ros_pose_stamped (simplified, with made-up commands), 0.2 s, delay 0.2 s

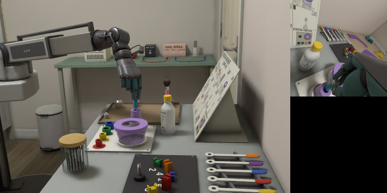R 607 -579 144, 0 0 -100, 24 -97 0, 6, tips 16 38 121, 24 60 122, 6 57 122, -8 29 64, -17 31 56. Base. Camera 495 -1719 466, 13 95 -28, 99 -14 -4
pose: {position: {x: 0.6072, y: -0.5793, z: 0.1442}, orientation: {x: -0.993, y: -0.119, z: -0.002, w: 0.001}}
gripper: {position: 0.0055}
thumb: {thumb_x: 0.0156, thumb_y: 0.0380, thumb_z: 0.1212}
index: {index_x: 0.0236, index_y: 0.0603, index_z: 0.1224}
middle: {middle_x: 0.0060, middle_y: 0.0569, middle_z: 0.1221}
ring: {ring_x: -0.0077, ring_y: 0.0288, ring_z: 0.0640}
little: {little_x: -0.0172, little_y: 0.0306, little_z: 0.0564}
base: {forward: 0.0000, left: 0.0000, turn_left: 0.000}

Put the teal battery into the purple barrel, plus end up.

pose: {position: {x: 0.6059, y: -0.5768, z: 0.1401}, orientation: {x: -0.993, y: -0.119, z: -0.005, w: -0.008}}
gripper: {position: 0.0000}
thumb: {thumb_x: 0.0166, thumb_y: 0.0548, thumb_z: 0.1142}
index: {index_x: 0.0216, index_y: 0.0499, index_z: 0.1192}
middle: {middle_x: 0.0057, middle_y: 0.0495, middle_z: 0.1188}
ring: {ring_x: -0.0079, ring_y: 0.0284, ring_z: 0.0640}
little: {little_x: -0.0168, little_y: 0.0306, little_z: 0.0567}
base: {forward: -0.0002, left: 0.0001, turn_left: 0.000}
